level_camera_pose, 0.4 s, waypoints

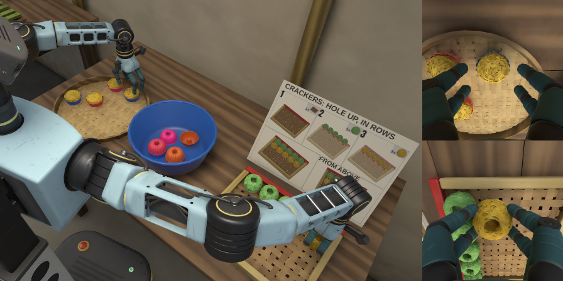R 341 820 382, 0 100 0, -64 0 -77, 36, tips 18 -26 131, 19 26 131, -19 28 131, -19 -27 131. L -259 828 997, 0 100 0, 78 0 -63, 67, tips 18 42 131, 19 -42 131, -19 -42 131, -19 41 131. Base. Camera 908, 5 75 66, 100 -6 0
R585705345500600500436500423036t500500500i500500500m500500500r500500500 L435707499500600500578500437067t500500500i500500500m500500500r500500500 B500500500

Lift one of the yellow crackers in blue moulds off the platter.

R585706345500600500436500423022t500507498i501488497m501487497r501513497 L435709500500600500578500438065t500498500i500502500m500503500r500498500
